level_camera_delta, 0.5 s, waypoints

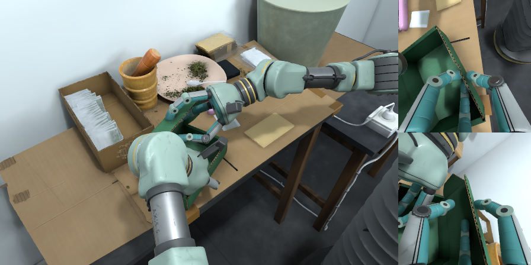R -58 462 465, -91 26 -33, -42 -42 81, 44, tips 0 -30 147, 24 14 146, -27 17 147. L -3 577 405, 29 85 43, 84 -2 -54, 11, tips 0 13 147, 11 -7 147, -12 -7 146. Base. Camera 619, -1 72 69, 100 2 0

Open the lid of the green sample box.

R500506502500500499498i488493495m493508502 L500501499500500500497t500500500i498504498m500502500 B500500500
